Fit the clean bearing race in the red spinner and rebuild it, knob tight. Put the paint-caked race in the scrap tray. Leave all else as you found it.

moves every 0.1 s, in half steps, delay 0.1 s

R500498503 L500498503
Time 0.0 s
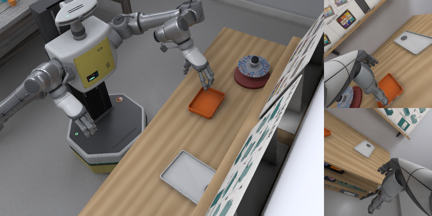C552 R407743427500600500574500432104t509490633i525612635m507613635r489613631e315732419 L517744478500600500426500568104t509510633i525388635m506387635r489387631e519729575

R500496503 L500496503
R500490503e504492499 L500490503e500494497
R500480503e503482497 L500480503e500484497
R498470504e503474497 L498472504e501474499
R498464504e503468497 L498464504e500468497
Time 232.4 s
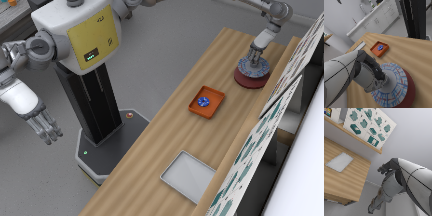C552 R406673376500600500574500432104t509490633i525612635m507613635r489613631e307651407 L592765529499600499577501564026t515470634i525429635m506427635r489433632e540702585

Lt499475492
L501500499500498500500t499481494i499513496m500507498
L500500500500492500500t499493498i500504499m500502499
L500498500501480499500t500501500i500499500m500499500
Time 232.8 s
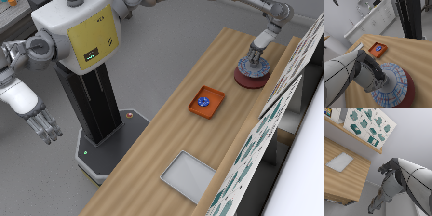C552 R406673376500600500574500432104t509490633i525612635m507613635r489613631e307651407 L592765529499600499578501562026t515470634i525429635m506427635r489433632e541702583

L500498503501454499500r500499500
L500500503500426500500i499499500m500499500r500498500e472476573
Re500498497 L498498504500406500500t500501500i499500500
L498498504499396499500t500503500i499498500m500497500r500496500
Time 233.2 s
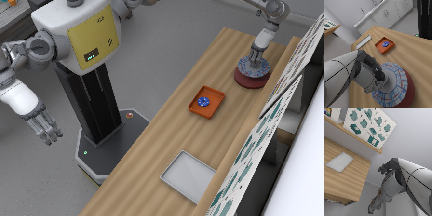C552 R406673376500600500574500432104t509490633i525612635m507613635r489613631e306650408 L592765529499600500562500579030t515472634i526426635m506425635r489433632e538700593

L497498503499396499500t499505500i499496500m500495500r500494500e457436577
L499498501499402499500m500495500r500491500
L499498501499412499500i499497499m500498500r500492500
L494496500497424497500i500499499m500501500r500495500
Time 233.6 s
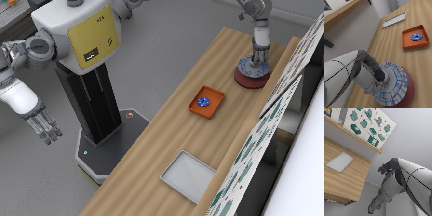C552 R406673376500600500574500432104t509490633i525612635m507613635r489613631e307651407 L592765529499600501494499600038t514475634i525422636m507421635r489427632e529687609

L494496500497430497500i501500500m500502500
L493496498497430500500
L494498497499426499500e494522511
L497498497499424499500i500501500
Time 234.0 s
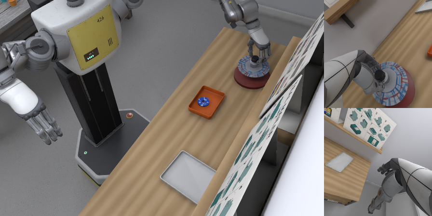C552 R406673376500600500574500432104t509490633i525612635m507613635r489613631e307651407 L591765529499600501437499578040t514477634i525421635m507421635r489421632e525682614

L497498497497414497500
L499498499500402497500
L499498499500394497500
L500498497501392499500
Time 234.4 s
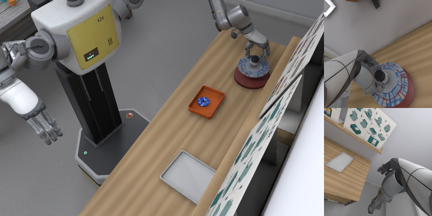C552 R406673376500600500574500432104t509490633i525612635m507613635r489613631e307651407 L591765529500600499403500526039t514477634i525422635m507422635r489421632e527690613

L499498496503392500500
L497498497503394500500
L496498498503424500500
hold
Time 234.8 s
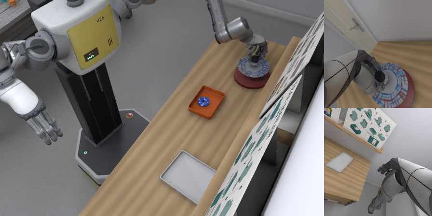C552 R406673376500600500574500432104t509490633i525612635m507613635r489613631e307651407 L592765528501600499414500450039t514477634i525422635m507422635r489421632e534706599

hold
L497498503501500501500
hold
Lr500501500
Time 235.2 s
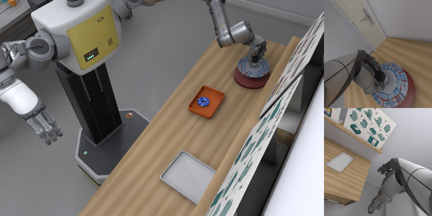C552 R406673376500600500574500432104t509490633i525612635m507613635r489613631e306651407 L591765528501600500422500438039t514477634i525422635m507422635r489421632e536708595

Lt500497500i500504500m500504500r500505500
L499498501500504500500t501494500i500508500m500507500r500506500
L497498503500512500500t501491501i500505500m500505500r500506500
L497498503500522500500t501495501i499501500m500501500r500505500
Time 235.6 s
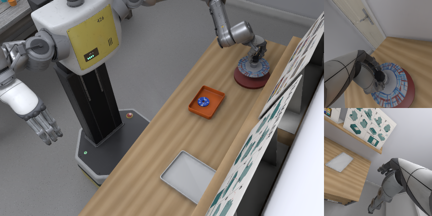C552 R406673376500600500574500432104t509490633i525612635m507613635r489613631e307651407 L591765528500600500421500438036t514476634i525424635m507424635r489424632e536708595

L497498503500544500500t500493498i499505498m500502499e488472534
L497500503499568499500t501482494i498513497m500506498
L498500504499588499500t503470488i498519494m500510496
L498498504499600501500t503469488i498519494
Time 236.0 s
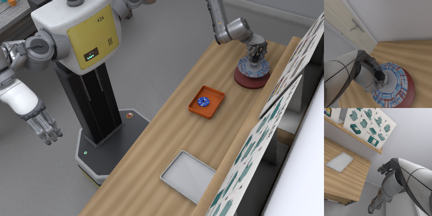C552 R406673376500600500574500432104t509490633i525612635m507613635r489613631e306650408 L591765528500600500406500466028t515471634i525427635m507426635r489430632e533703602

L498498504499606501500t503467487i498522493m499513496r500502500
L498498504497608500500t503468487r500503500e472430537
L498498504497598500500t503469488i498521493
L500498506499584501500t502470489i497520494
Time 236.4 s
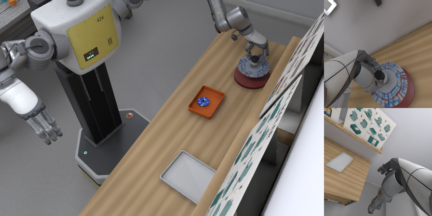C552 R406673376500600500574500432104t509490633i525612635m507613635r489613631e306651407 L591765528500600501408500539026t515469633i525428635m506427635r489431632e526690613

L501498504499574501500t502473490i497519494m500512496
L501498504499570499500t502474491i497518495m500511497
L501498504499566499500t501475491i498517495m500510497
L501498504500564500500t501476492
